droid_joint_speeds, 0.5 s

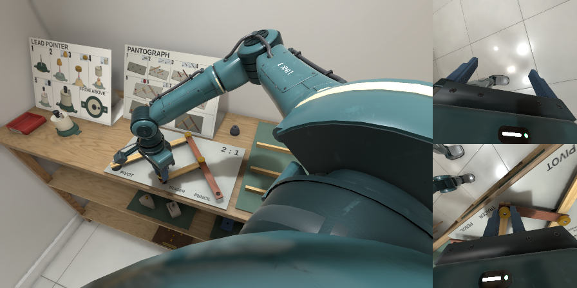R joints 85 44 -114 95 84 -63 -35, 458 -228 898, 0 0 -100, 100 -2 0, 24. L joints 28 6 -118 31 65 -59 138, 200 254 547, -31 47 -82, 92 -6 -39, 110. Torso joints 498. Base. Head -48 46. Camera 82 -60 1426, 46 -52 -72, -75 -66 0

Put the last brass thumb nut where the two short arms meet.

[-0.06, 0.01, 0.08, 0.00, -0.04, -0.05, 1.99, 1.00, 0.00, -0.01, 0.00, -0.01, 0.00, 0.00, -0.01, 0.00, 0.001, 0.000, 0.000, 0.000, 0.00, 0.00]
